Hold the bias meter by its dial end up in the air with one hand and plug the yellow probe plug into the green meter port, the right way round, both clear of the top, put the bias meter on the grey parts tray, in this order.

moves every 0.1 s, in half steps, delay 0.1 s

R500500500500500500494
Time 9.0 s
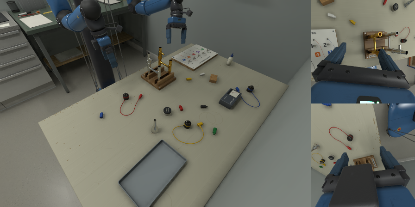C548 R444607416514599497447510584094e381577469 L530606467503587451414478454094e465578540

R507500493500494500500 L503496493502508499500
R517502482497482499482 L507492481504518495494
R529504468497470499500 L513484464506532491500
R542506455497460499468 L519476451507546489496
R550502445496450498500 L519470441509556487500
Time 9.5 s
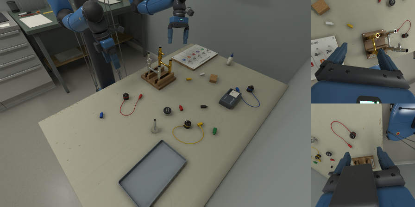C548 R449608411515599498433511574071e384575466 L532604461499589454406484471084e470576536

R553500441494444499483 L517466437509562487500
R550496440493442497500 L513466438507564489500
R547494442493440497485 L508472441504564488500
R545490444492440495500 L502482442503564489500
R543484447492442495488 L498492444504564491497
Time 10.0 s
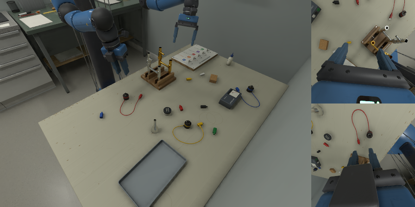C548 R464608395516599502405515527032e397564452 L536596444485592465404495529084e486564518

R536484452492446495500 L496496448502560492497
R530484458494452494495 L493498455499556494497
R524486466495462496500 L492498465498546497497
R516488476495472496500 L492496476499532498500
R507492489496484498500 L495496489499518498500
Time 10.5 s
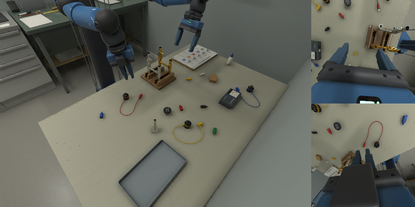C548 R472604383519598505404519482016e406551440 L534595432474594477431499573081e494550504

R501494497497494499500
hold
R499500503500500500500 L498500501500500500500
hold
hold
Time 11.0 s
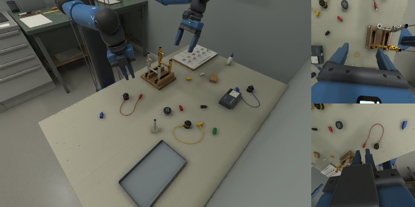C548 R473603382519598505405520477016e407549438 L534595431473594478435500576081e495548502

hold
R500498500 B503501501
B506501501
B508502501
B510502502
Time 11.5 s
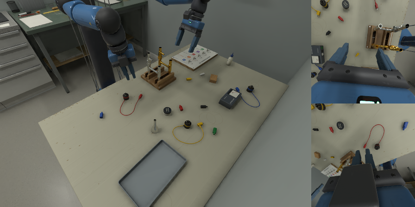C548 R474603382519598504405520477016e408549437 L535595430474594478435500576081e496548501

B513503503
B515503504
B517504504
B519504504
B521505504
